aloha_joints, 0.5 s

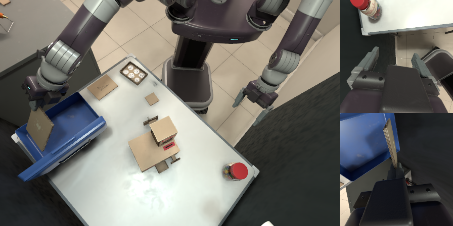R joints 39 61 -15 68 -33 33 -53, 539 -661 174, 26 -60 -76, 50 -58 64, 4. L joints -16 18 23 96 0 18 -45, 525 55 126, 40 -11 -91, -81 -50 -30, 94. Torso joints 583. Camera 772 -326 745, -36 13 -93, 2 99 13
[-0.279, 0.312, 0.400, 1.683, -0.002, 0.313, -0.788, 0.99, 0.679, 1.059, -0.270, 1.191, -0.573, 0.582, -0.932, 0.05, 0.583]

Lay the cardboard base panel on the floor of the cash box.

[-0.279, 0.311, 0.400, 1.683, -0.002, 0.312, -0.788, 0.99, 0.672, 1.098, -0.227, 1.222, -0.703, 0.491, -0.782, 0.00, 0.583]
